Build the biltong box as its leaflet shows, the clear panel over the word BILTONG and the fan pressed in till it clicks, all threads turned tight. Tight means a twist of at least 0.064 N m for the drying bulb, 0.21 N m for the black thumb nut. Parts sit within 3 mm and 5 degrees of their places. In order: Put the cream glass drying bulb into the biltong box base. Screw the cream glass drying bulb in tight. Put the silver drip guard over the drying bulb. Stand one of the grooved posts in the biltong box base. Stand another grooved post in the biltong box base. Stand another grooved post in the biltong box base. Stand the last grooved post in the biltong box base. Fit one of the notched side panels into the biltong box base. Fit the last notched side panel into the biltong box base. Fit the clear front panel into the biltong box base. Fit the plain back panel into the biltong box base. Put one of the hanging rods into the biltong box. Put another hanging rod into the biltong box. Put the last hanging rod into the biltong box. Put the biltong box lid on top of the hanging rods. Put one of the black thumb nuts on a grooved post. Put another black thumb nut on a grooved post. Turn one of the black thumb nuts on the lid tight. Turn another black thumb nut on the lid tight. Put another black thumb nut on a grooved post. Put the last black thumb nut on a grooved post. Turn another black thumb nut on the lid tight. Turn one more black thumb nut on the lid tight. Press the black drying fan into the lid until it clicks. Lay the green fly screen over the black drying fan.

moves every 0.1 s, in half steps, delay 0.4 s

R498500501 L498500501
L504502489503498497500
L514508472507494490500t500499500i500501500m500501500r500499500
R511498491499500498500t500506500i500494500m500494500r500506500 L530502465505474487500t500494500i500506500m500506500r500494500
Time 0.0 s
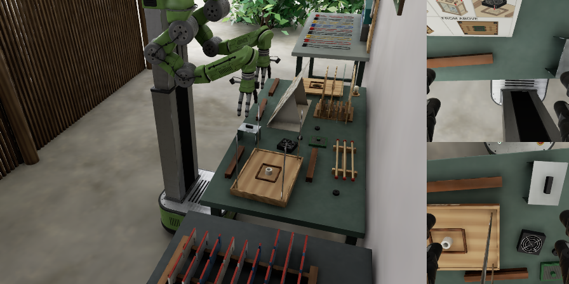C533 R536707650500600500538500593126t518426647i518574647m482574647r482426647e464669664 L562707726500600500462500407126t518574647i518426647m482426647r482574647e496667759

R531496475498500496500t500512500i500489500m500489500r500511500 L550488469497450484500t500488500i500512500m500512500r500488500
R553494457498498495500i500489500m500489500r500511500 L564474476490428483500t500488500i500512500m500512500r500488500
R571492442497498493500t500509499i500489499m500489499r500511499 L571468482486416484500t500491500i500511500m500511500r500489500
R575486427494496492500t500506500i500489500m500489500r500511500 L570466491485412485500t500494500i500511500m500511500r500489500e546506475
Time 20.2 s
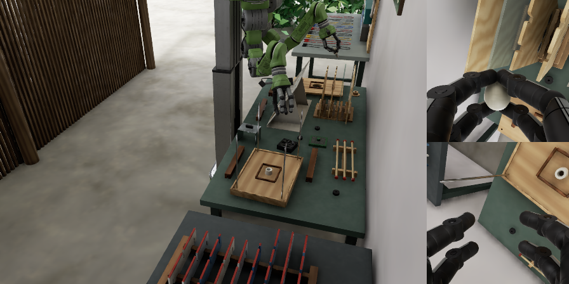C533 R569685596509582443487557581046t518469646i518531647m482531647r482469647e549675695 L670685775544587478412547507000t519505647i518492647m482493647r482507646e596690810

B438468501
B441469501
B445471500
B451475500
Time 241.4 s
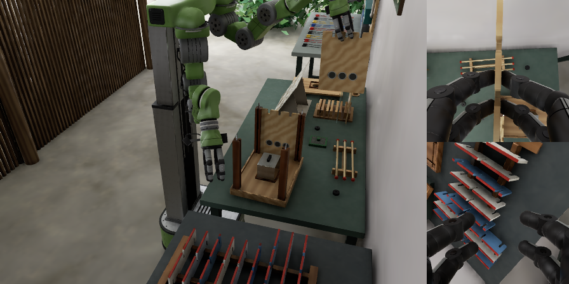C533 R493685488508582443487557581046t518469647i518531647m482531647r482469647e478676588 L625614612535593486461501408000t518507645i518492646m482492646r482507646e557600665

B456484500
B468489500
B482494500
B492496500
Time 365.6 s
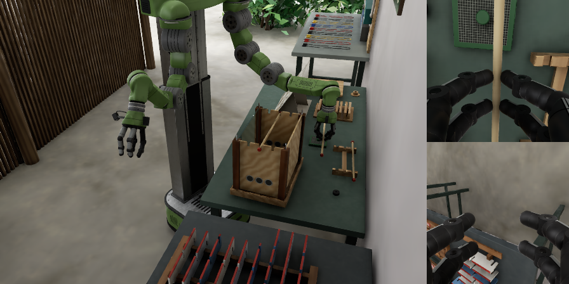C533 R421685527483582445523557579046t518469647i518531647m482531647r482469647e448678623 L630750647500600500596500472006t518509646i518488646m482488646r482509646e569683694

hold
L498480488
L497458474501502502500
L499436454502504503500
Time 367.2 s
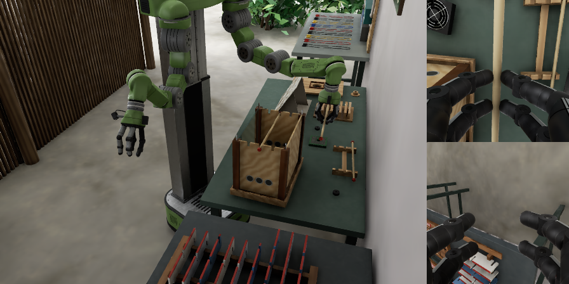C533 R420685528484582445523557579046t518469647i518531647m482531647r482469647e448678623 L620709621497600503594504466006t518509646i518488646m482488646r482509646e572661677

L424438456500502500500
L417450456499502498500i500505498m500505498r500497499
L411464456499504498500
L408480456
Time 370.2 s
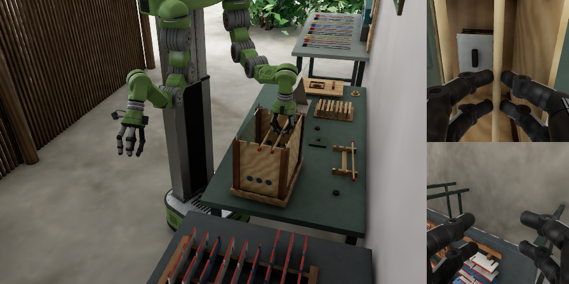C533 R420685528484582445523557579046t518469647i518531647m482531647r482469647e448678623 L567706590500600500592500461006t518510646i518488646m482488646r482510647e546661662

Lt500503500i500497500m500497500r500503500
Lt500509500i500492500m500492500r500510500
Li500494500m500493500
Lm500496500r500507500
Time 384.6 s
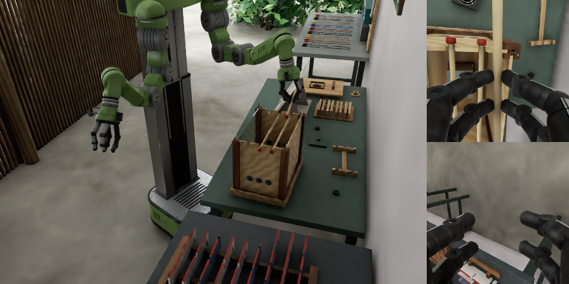C533 R395685536484582445522557579046t518469647i518531647m482531647r482469647e421679631 L580681617520598493592478466005t518510647i518489647m482490647r482511647e531652682

L482504494501502504500
L459508484502502506500
L435514472505504509500
L422520465504504512500
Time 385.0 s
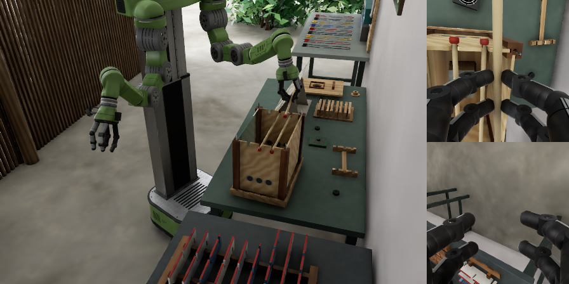C533 R394685537484582445522557579046t518469647i518531647m482531647r482469647e421679631 L580681617521598492591478466005t518510647i518489647m482490647r482511647e531652682

L414524461505506516500
L412526459505506516500
L415524460505506516500
L419524462504506515500
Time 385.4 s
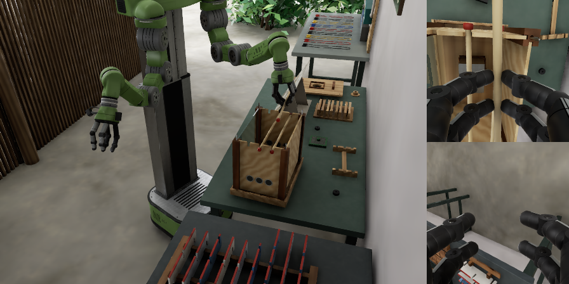C533 R394685537484582445522557579046t518469647i518531647m482531647r482469647e421679631 L570683613516599494592483464005t518510647i518489647m482490647r482511647e529652680

L437528471501504512500
L456534483499502508500
L481538495499502506500
L494536502
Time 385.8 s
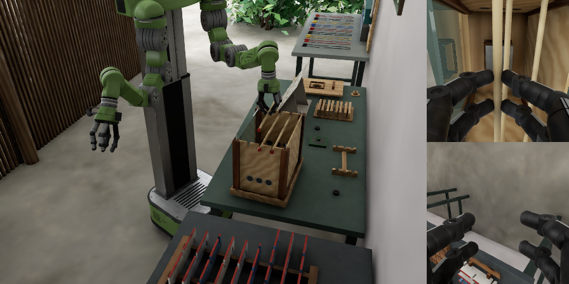C533 R394685537484582445522557579046t518469647i518531647m482531647r482469647e421679631 L553689604505600498591495460005t518510647i518489647m482490647r482511647e524651674

L501522504
hold
hold
hold
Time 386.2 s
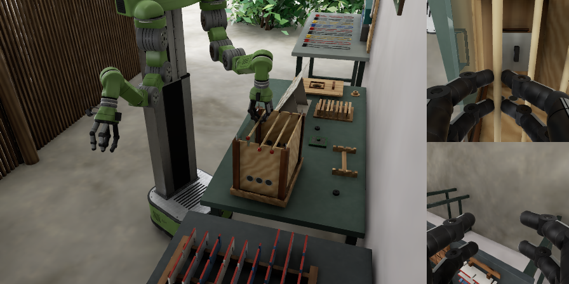C533 R394685537484582445522557579046t518469647i518531647m482531647r482469647e421679631 L544696600499600500591500458005t518510647i518489647m482490647r482511647e521654671

L498508504499500498500
L498518507
L499526506
L501522504
L500524503502500499500
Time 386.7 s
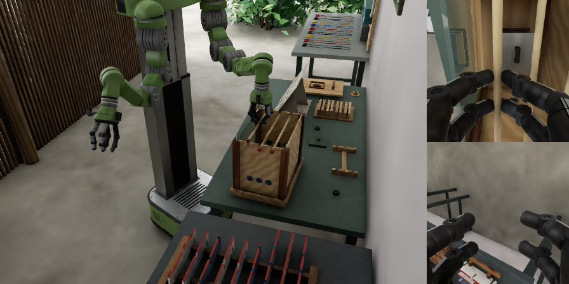C533 R394685537484582445522557579046t518469647i518531647m482531647r482469647e421679631 L545698600499600499591500458005t518510647i518489647m482490647r482511647e521656671

L500520503
L500512503
hold
hold
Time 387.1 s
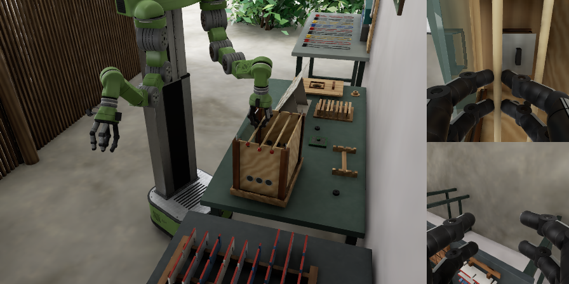C533 R394685537484582445522557579046t518469647i518531647m482531647r482469647e421679631 L544703600500600499591500458005t518510647i518489647m482490647r482511647e520660672

hold
Lt500498499i500503499m500503499r500497499
Lt500500501i500501500m500501500r500499500
Lt500501500i500499500m500499500r500501500
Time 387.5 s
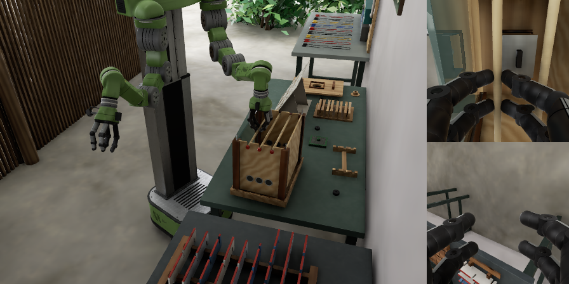C533 R394685537484582445522557579046t518469647i518531647m482531647r482469647e421679631 L544706600500600500591499458005t518510647i518489647m482490647r482511647e520661672

Lt500502500i500498500m500498500r500502500
Lt500502499i500498499m500497499r500503499
Lt500503500i500497500m500497500r500503500
Lt500508500i500492500m500492500r500508500
Lt500509500i500492500m500492500
Li500495500r500506500
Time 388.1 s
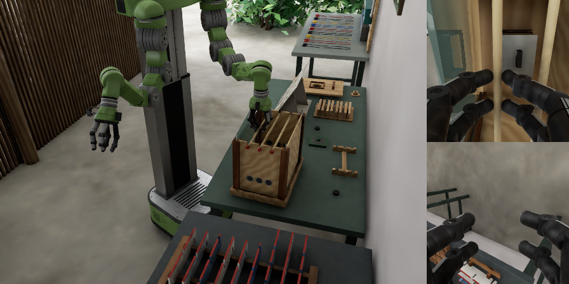C533 R394685537484582445522557579046t518469647i518531647m482531647r482469647e421679631 L544706600500600500591499458008t518511648i518487647m482488647r482512647e520661672

Li500498500
hold
hold
hold
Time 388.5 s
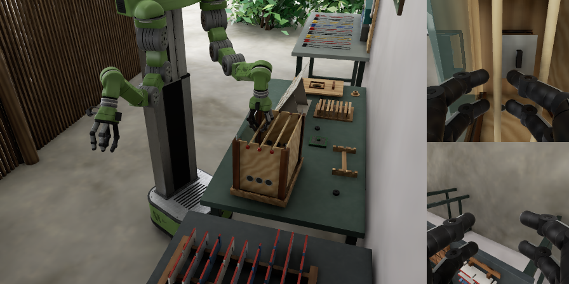C533 R394685537484582445522557579046t518469647i518531647m482531647r482469647e421679631 L545706600500600500591499458021t518518647i518481647m482482647r482518647e520661672

hold
L498476504
L498452504
L500426503
L501418504
Re500502497 L500424503e502438493
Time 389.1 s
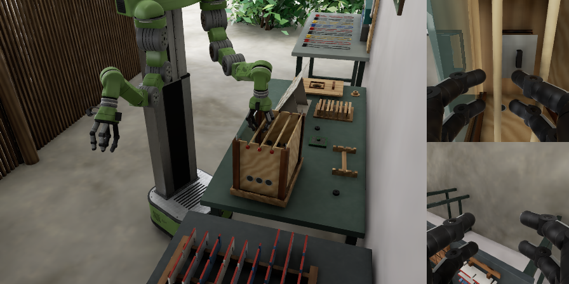C533 R394685537484582445522557579046t518469647i518531647m482531647r482469647e421679631 L545706600500600500591499458026t518521647i518479647m482479647r482521647e520661672

L500444503
L500470503
hold
L501498504
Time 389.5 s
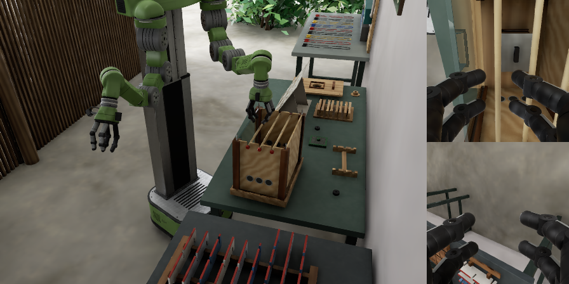C533 R394685537484582445522557579046t518469647i518531647m482531647r482469647e421679631 L544693600500600499591499458026t518521647i518479647m482479647r482521647e520653671

hold
hold
R498488504e499500496 L500488503e500484500
R500470503e500470500 L500472503e500468500
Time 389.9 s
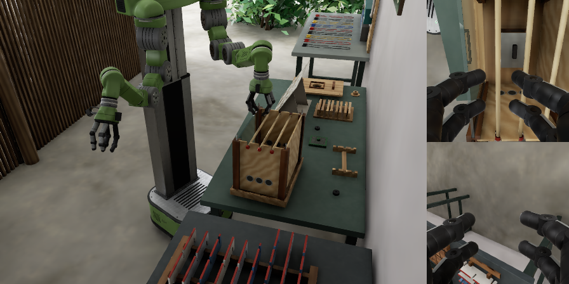C533 R394685537484582445522557579046t518469647i518531647m482531647r482469647e421679631 L544686600500600500591500458026t518521647i518479647m482479647r482521647e521647671

R500454503e501450502 L500454503e502454499
R501446504e501444502 L499448506e502450499
R499450506e500452500 L499450506e502452499
R500458503e500458497 L499458506e502460499
R500476503e500476497 L500476503e502476499
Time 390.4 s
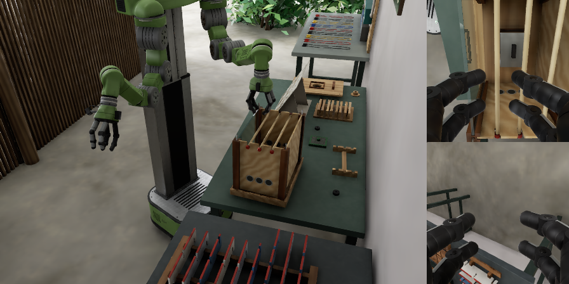C533 R394682537484582445522557579046t518469647i518531647m482531647r482469647e420677631 L544683600500600500591499458026t518521647i518479647m482479647r482521647e521643671

hold
hold
hold
hold
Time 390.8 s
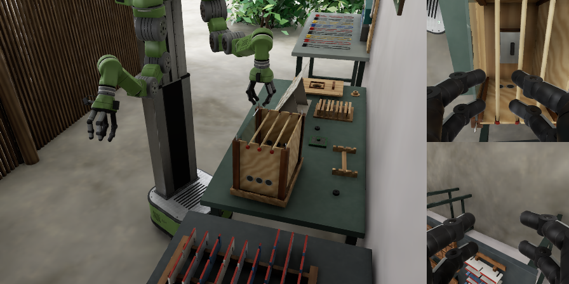C533 R394672537484582445522557579046t518469647i518531647m482531647r482469647e421667631 L544673601500600499591499458026t518521647i518479647m482479647r482521647e521634671

hold
B501502502
B504506507
B508513514
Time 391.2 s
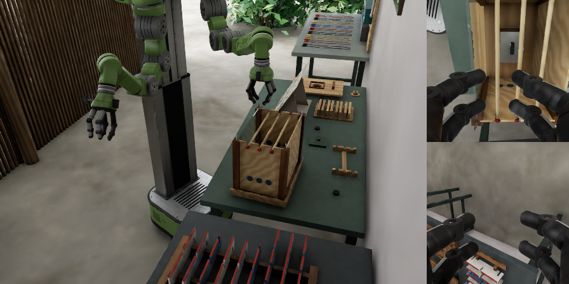C533 R394672537484582445522557579046t518469647i518531647m482531647r482469647e421666631 L544673600500600500591499458026t518521647i518479647m482479647r482521647e521633671

B512520522
B516527530
B520533537
B524539543
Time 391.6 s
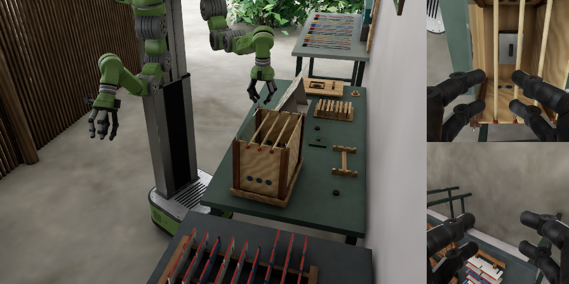C533 R397672536485582445521557579046t518469647i518531647m482531647r482469647e422666631 L547673602501600500591499459026t518521647i518479647m482479647r482521647e522633672

B527545548
B529550554
B531554559
B533558564
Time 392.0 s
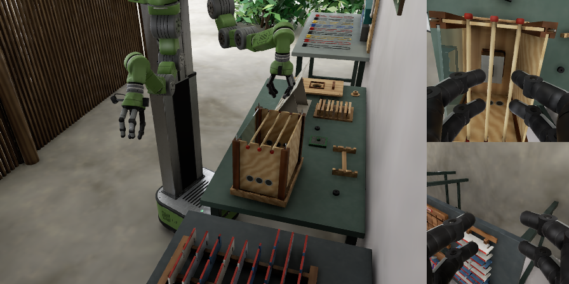C533 R428672536490582444514557581046t518469647i518531647m482531647r482469647e441666633 L570673615500600500594499467026t518521647i518479647m482479647r482521647e537633681

B534561566
B536564569
B537566571
B537566572
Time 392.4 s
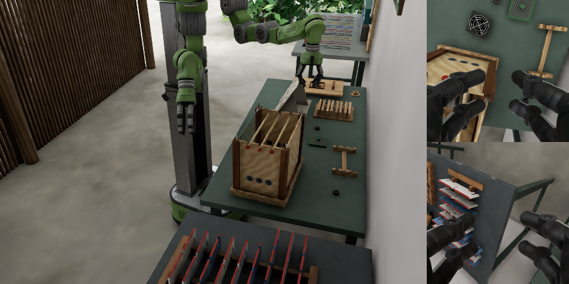C533 R479672542499582443501557582046t518469647i518531647m482531647r482469647e475666639 L607673642501600500598499482026t518521647i518479647m482479647r482521647e563633701

B536566572
B536565570
B536564569
B535561566
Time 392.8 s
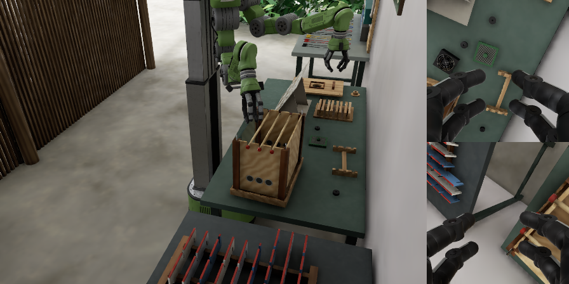C533 R541672561510582444484557581046t518469647i518531647m482531647r482469647e517666655 L648673685500600500600500502026t518521647i518479647m482479647r482521647e591633733

B533559564
B531555560
B529550555
B527545550
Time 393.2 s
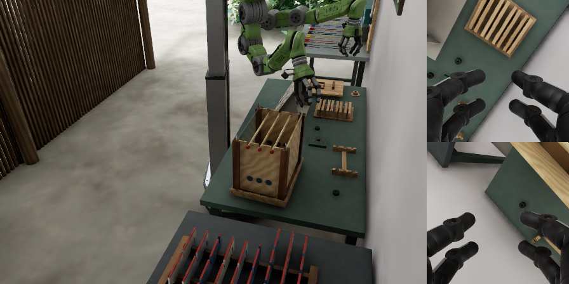C533 R598672593521582447469557576046t518469647i518531647m482531647r482469647e557666680 L678673735500600500597500522026t518521647i518479647m482479647r482521647e613633772

B524541544
B520534538
B517528531
B513521523
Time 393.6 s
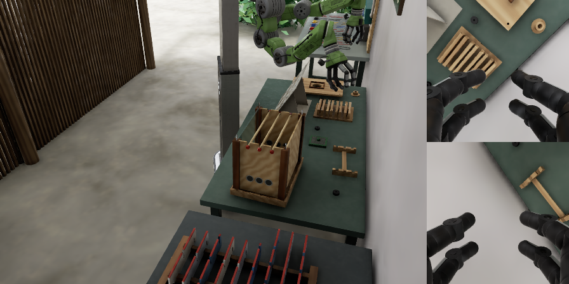C533 R641671628530582451456557569046t518469647i518531647m482531647r482469647e586666707 L695673781500600500592500538026t518521647i518479647m482479647r482521647e626633807

B509514516
B505507509
hold
hold
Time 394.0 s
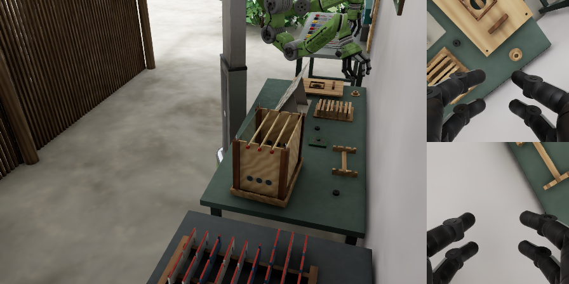C533 R664671653535582454450557565046t518469647i518531647m482531647r482469647e602666728 L702673811501600500588500548026t518521647i518479647m482479647r482521647e631633831

hold
hold
hold
hold
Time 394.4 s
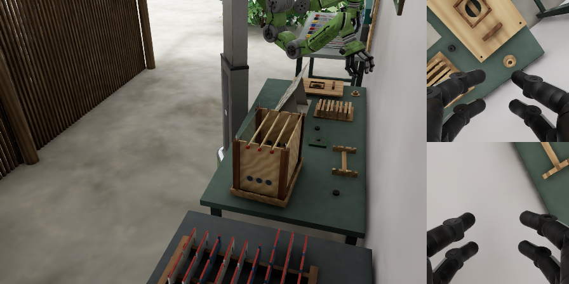C533 R668671658536582455448557563046t518469647i518531647m482531647r482469647e606666734 L703673817501600500587500550026t518521647i518479647m482479647r482521647e631633838

hold
hold
hold
R504508522503498505500t500503500i500497500m500496500r500504500 L482514505500486500500t500502500i500497500m500498500r500502500
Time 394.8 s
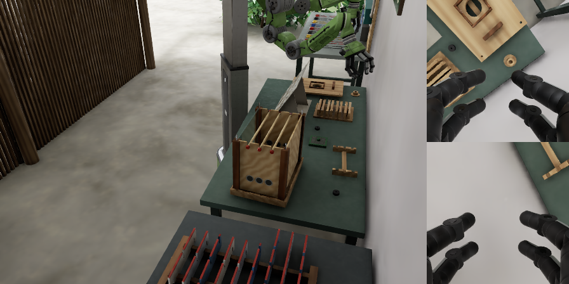C533 R668672657536582455448557564046t518469647i518531647m482531647r482469647e606666733 L703673817501600500587499550026t518521647i518479647m482479647r482521647e632633838

R513516548505496510500t500504499i500494499m500494499r500506499e503502509 L467534513500468500500t500505500i500495500m500495500r500505500e472530508
R523526576509492513500t500515496i500479494m500479494r500521494e506500527 L451558523502450501500i500495500
R527534592510490516500t500503500i500497500m500498500r500502500e503500518 L441570528502438501500e447560517
R529538598511490518500t500510498i500486496m500485496r500515496 L433580530502432501500
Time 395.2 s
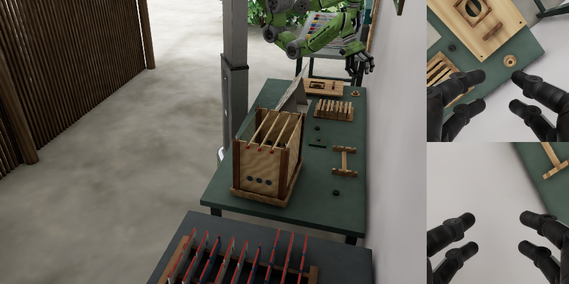C533 R668672657536582455448557564046t518469647i518531647m482531647r482469647e606666733 L703673817501600500587499550026t518521647i518479647m482479647r482521647e632633838

R529542598511490518500t500495502i500508503m500508503r500492503e509504517 L431580527502430501500e438570519
R530542601511490518500 L432580525502428501500
R528544600510490516500 L432580525502428501500
R528542600511490514500m500505501e502496534 L431582527502426501500
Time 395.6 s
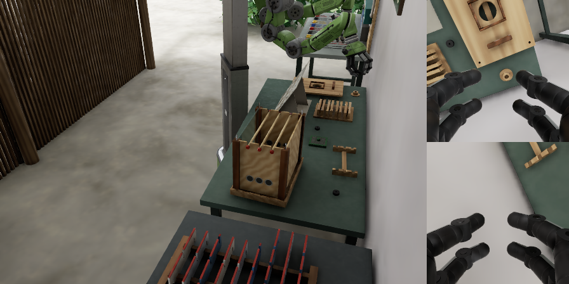C533 R673678673529588463439547564025t518478645i518519644m482519645r482481645e607666739 L693685821501600501562499578036t518526647i518474647m482474647r482526647e623643841

R526542600511490512500r500498500e498492529 L433580528500428500500
R524542601510490509500e502500528 L431580529500428500500e465546512
R522542601508490509500 L431580529500428500500
R522544601508490509500 L431582527499426498500
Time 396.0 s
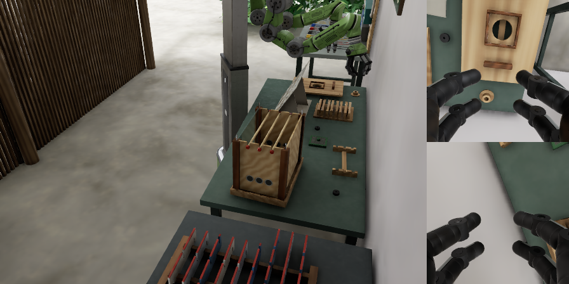C533 R680687694521593470430535562034t518475646i518525647m482525647r482475647e609668745 L679702826500600502516498599036t518526647i518474647m482474647r482526647e609658845

R521546603510490507500 L431582527499426498500
R519544602508490507500 L433580528498426499500
R519546602508490507500 L433580528498426499500
R518544601507490504500 L434578526498428499500
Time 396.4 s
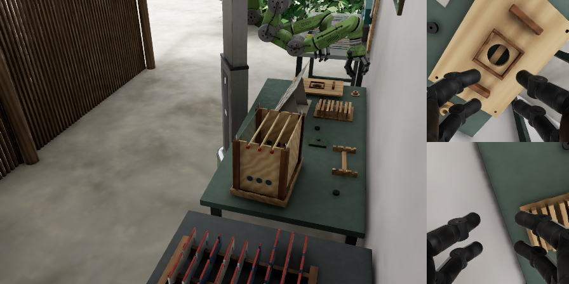C533 R685697715515596477423526559035t518474646i518526647m482526647r482474647e609668751 L666719832499600502465498594037t518526647i518474647m482474647r482526647e595671849

R516544601507492504500 L439572523500432500500
R513544602507492504500 L448558520500446500500
R513544602507490504500e507506512 L462542514499462498500e460526509
R511546602508490502500 L481522507499478498500
